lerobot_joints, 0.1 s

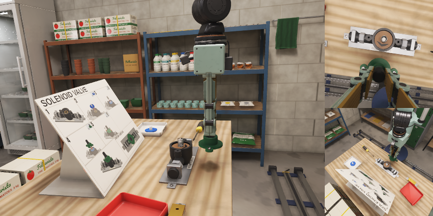R joints -25 30 126 -1 23 25, 576 248 132, 1 0 -100, 1 -100 0, 28. Torso joints 162. Camera 520 949 362, 27 -93 -23, -96 -27 -6
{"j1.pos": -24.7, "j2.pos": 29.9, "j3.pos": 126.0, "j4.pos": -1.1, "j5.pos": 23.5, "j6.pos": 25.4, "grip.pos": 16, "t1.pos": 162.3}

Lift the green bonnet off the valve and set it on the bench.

{"j1.pos": -24.5, "j2.pos": 33.3, "j3.pos": 126.5, "j4.pos": 0.0, "j5.pos": 20.2, "j6.pos": 24.2, "grip.pos": 0, "t1.pos": 162.2}
